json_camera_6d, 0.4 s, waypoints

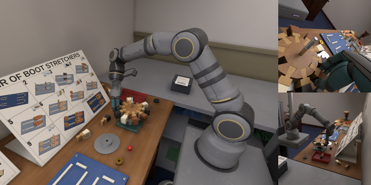R -97 63 648, -6 84 53, -8 53 -85, 15, tips 13 24 105, 20 51 106, 5 52 106. Base. Camera 486, 6 -85 -53
{"arm": {"position": [-0.097, 0.063, 0.648], "rotation": [0.995, 0.093, -0.041, -0.084, 0.527, -0.846], "gripper": 0.015, "thumb": [0.013, 0.024, 0.105], "index": [0.020, 0.051, 0.106], "middle": [0.005, 0.052, 0.106]}, "base": [0.000, 0.000, 0.000]}

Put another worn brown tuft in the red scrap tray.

{"arm": {"position": [-0.096, 0.050, 0.640], "rotation": [0.995, 0.093, -0.041, -0.084, 0.527, -0.846], "gripper": 0.000, "thumb": [0.014, 0.043, 0.099], "index": [0.019, 0.043, 0.103], "middle": [0.005, 0.044, 0.102]}, "base": [0.000, 0.000, 0.000]}
